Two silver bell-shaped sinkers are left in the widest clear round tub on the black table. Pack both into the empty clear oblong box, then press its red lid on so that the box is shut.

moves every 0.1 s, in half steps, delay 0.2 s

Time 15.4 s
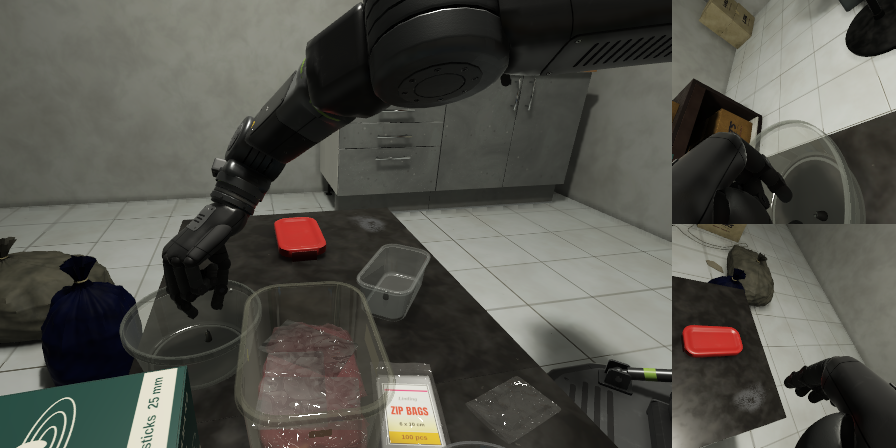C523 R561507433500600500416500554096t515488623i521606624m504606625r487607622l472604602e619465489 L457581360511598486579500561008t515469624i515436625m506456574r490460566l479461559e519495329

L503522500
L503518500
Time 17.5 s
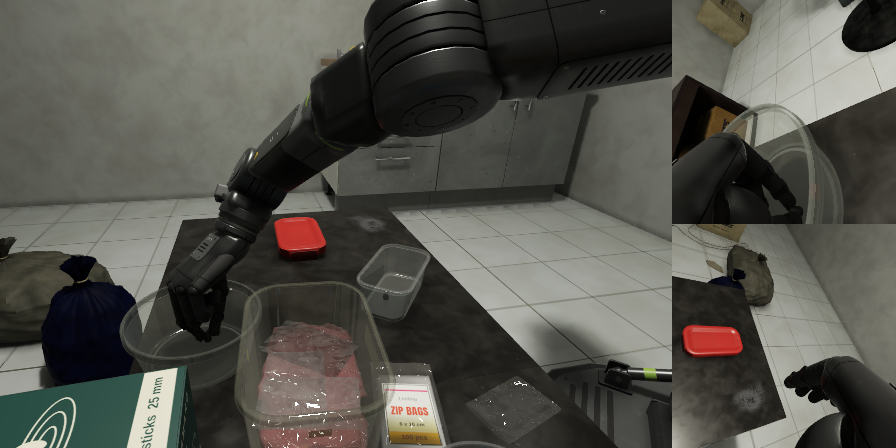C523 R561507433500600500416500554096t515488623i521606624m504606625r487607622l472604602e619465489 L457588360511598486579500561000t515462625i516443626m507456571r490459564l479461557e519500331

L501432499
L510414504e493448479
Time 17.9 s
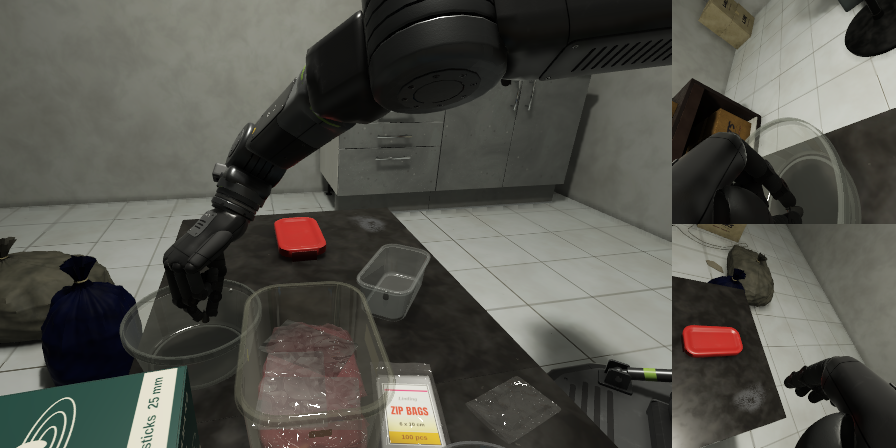C523 R561507433500600500416500554096t515488623i521606624m504606625r487607622l472604602e619465489 L458575360510599486579500561000t515461625i516443626m507456571r490459563l479461557e518492327

L577466539500486497500e500482508
R501498501 L593496547500482497500e500500523
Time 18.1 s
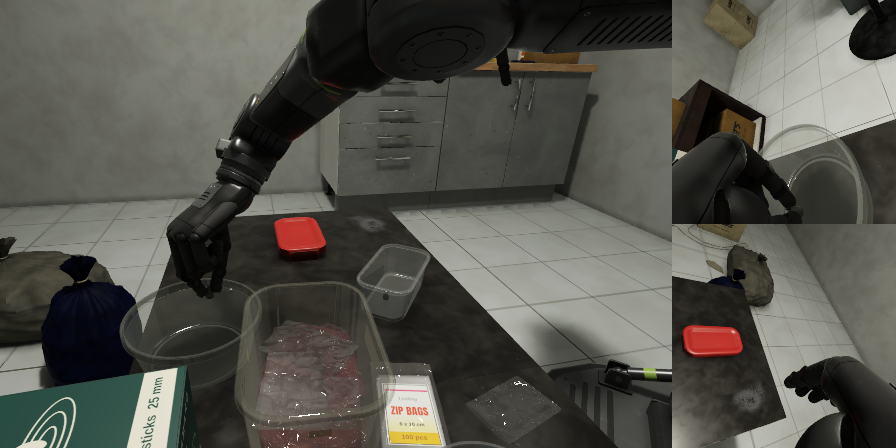C523 R561507433500600500416500554096t515488623i521606624m504606625r487607622l472604602e619465489 L462567363510599487578500563000t515461625i516443626m507456571r490459563l479461557e518486325

L598504550500480500500e499506534
L600508551500480500500e501510538
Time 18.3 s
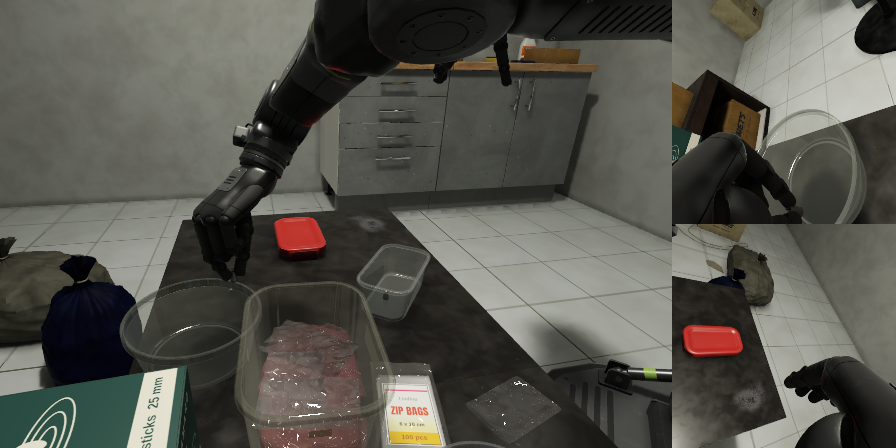C523 R561507433500600500416500554096t515488623i521606624m504606625r487607622l472604602e619465489 L472567368512599488574500568000t515461625i516443626m507456571r490459563l479461557e518485326

L600506551499480499500e504512541
L600506551499482499500e505516545
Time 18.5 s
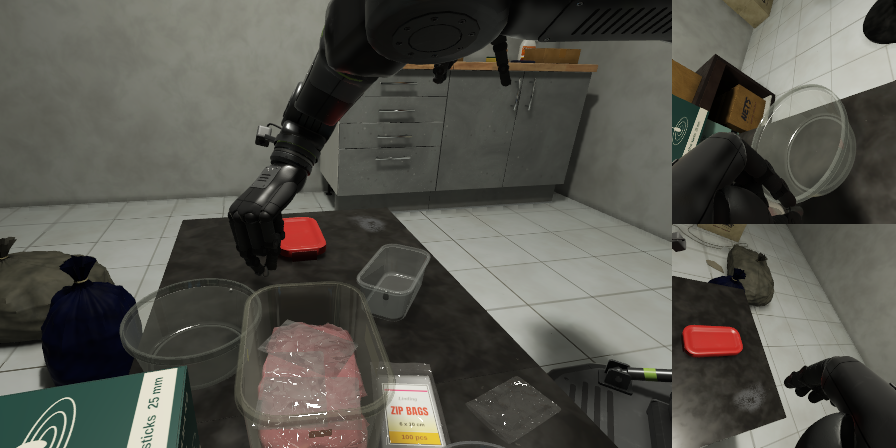C523 R561507433500600500416500554096t515488623i521606624m504606625r487607622l472604602e619465489 L482568373512599489569500573000t515461625i516443626m507456571r490459563l479461557e518486329

L598506550499482499500e506516547
L598506550500480497500e506520550
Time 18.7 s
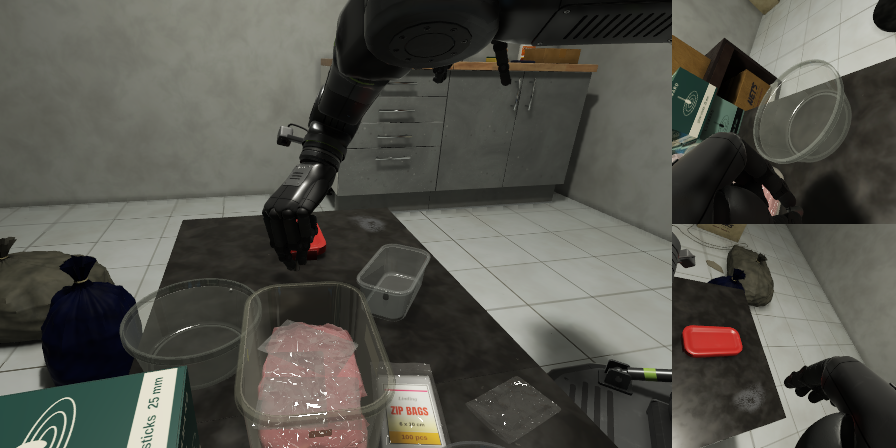C523 R561506433500600500416500554096t515488623i521606624m504606625r487607622l472604602e620465489 L492568379513599489563501577000t515461625i516443626m507456571r490459563l479461557e518487334

L597504551501480499500t502497499e509520550
L598506550500482500500e512518555
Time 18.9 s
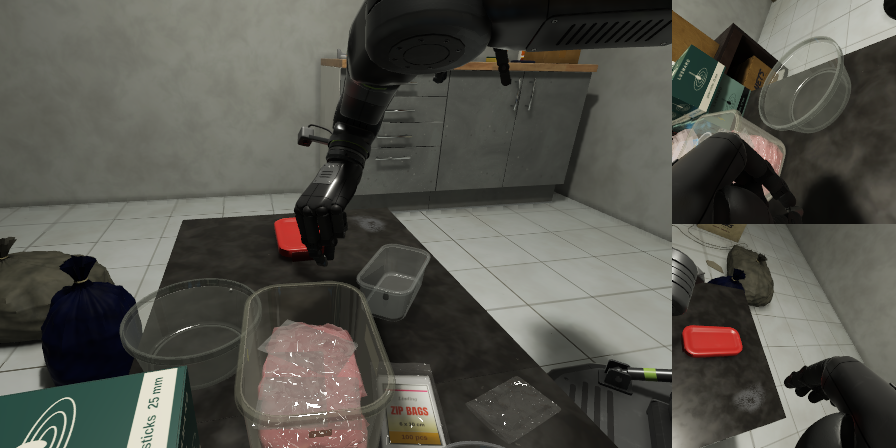C523 R561507433500600500416500554096t515488623i521606624m504606625r487607622l472604602e619465489 L503569384514599490558500582000t515461625i516443626m507456571r490459563l479461557e519489339

L598504550500482500500e517504564
L587504544500484497500e519496563
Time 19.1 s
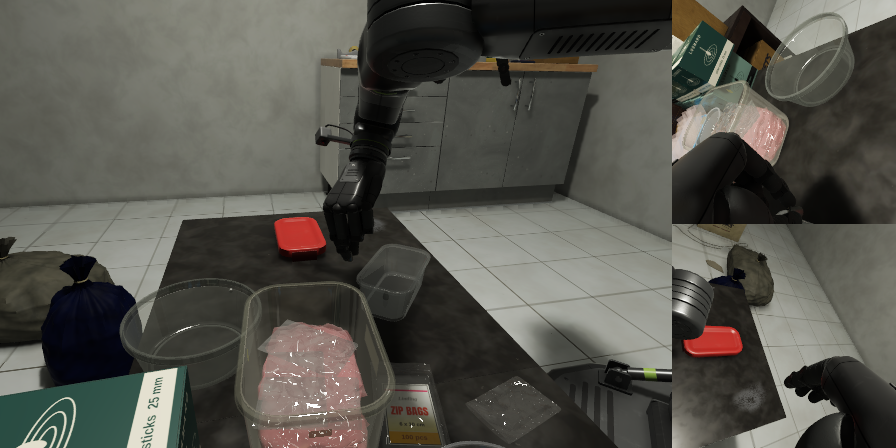C523 R561507433500600500416500554096t515488623i521606624m504606625r487607622l472604602e619465489 L513570389514599491552500585000t516462625i516443626m507456571r490459563l479461557e520491344

L567502535501486499500e516490554
L544502519e511492537
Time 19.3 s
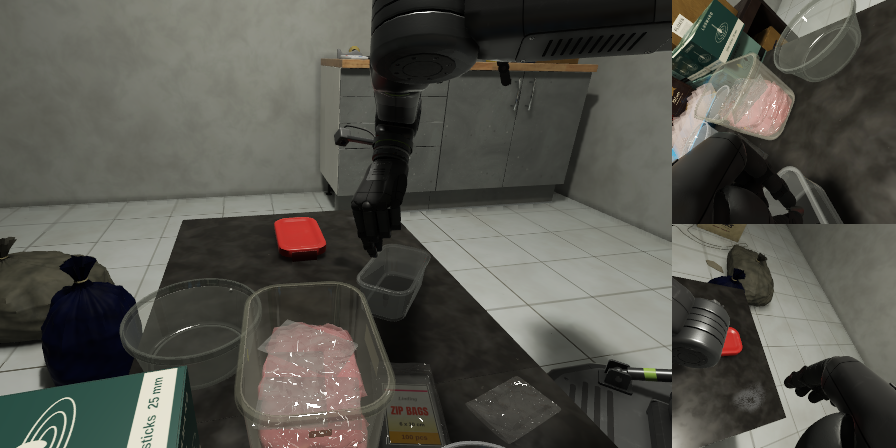C523 R561506433500600500416500554096t515488623i521606624m504606625r487607622l472604602e620465489 L523570394515599492547500588000t516462625i516443626m507456571r490459563l479461557e522490351

L520500509500496500500
hold
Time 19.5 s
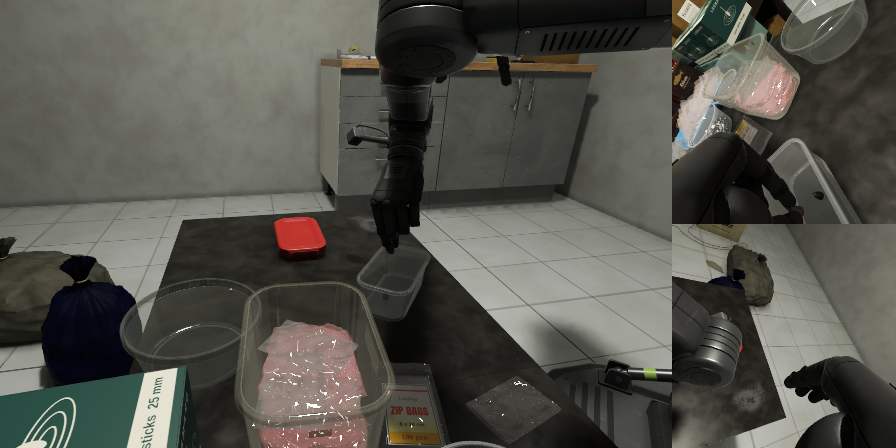C523 R561507433500600500416500554096t515488623i521606624m504606625r487607622l472604602e619465489 L528571397515599492544500590000t516462625i516443626m507456571r490459563l479461557e523489355

L500498497500500497500
hold
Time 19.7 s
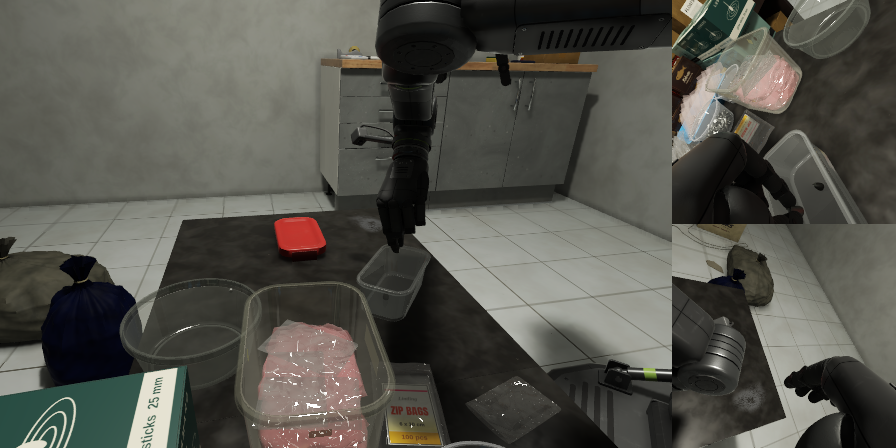C523 R561507433500600500416500554096t515488623i521606624m504606625r487607622l472604602e619465489 L528571397515599493543500590000t516462625i516443626m507456571r490459563l479461557e523489356

hold
L501518499
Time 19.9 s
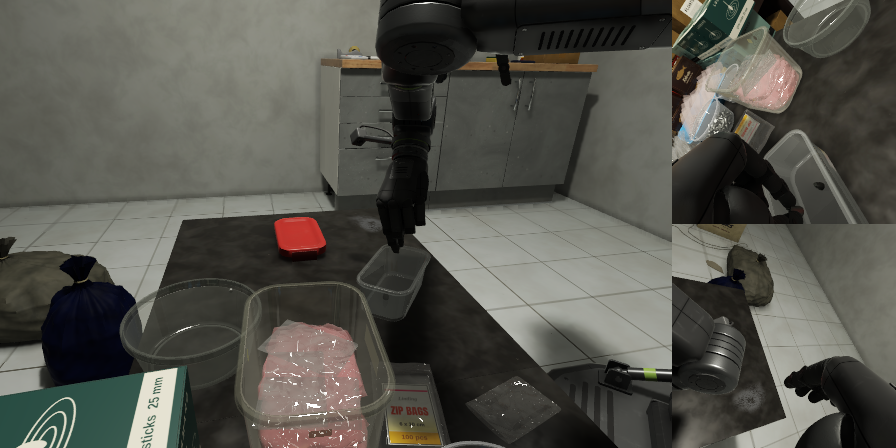C523 R561507433500600500416500554096t515488623i521606624m504606625r487607622l472604602e619465489 L528571397516598492543500590000t516462625i516443626m507456571r490459563l479461557e523489355

L500540497
L500556497
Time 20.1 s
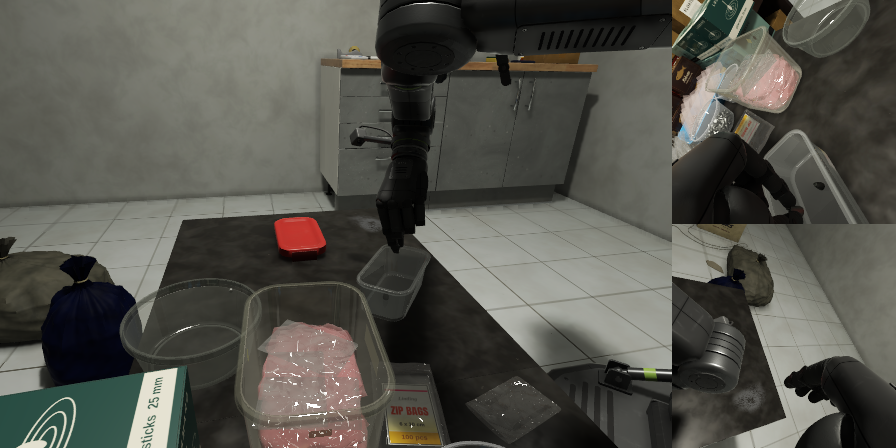C523 R561507433500600500416500554096t515488623i521606624m504606625r487607622l472604602e619465489 L528572397516598493543500590000t516462625i516443626m507456571r490459563l479461557e523490355

L499556499
L501544499
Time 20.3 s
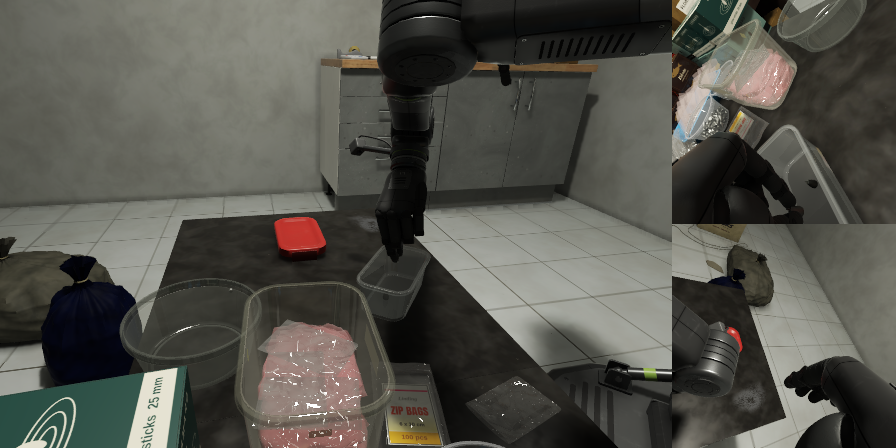C523 R561507433500600500416500554096t515488623i521606624m504606625r487607622l472604602e619465489 L528579397516598492543500590000t516462625i516443626m507456571r490459563l479461557e524494356

L501530499t500497499
L501522499
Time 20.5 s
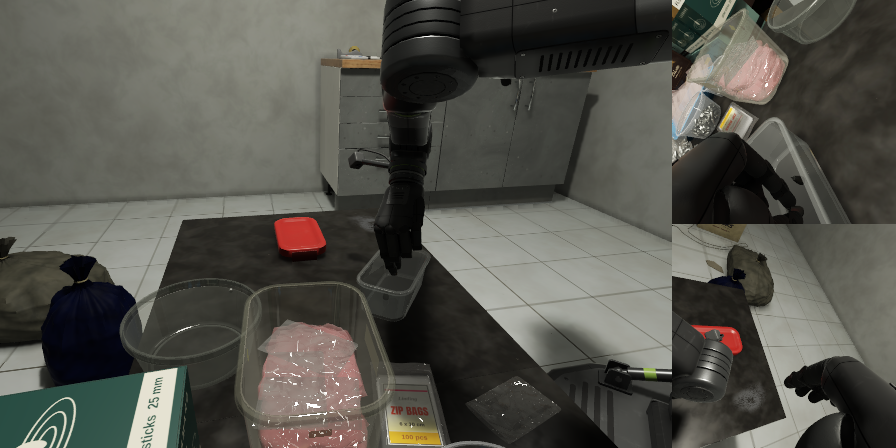C523 R561507433500600500416500554096t515488623i521606624m504606625r487607622l472604602e619465489 L528584397516598492543500590000t516462625i516443626m507456571r490459563l479461557e525497357

L501518499i500503499
Lt500499500i500501500
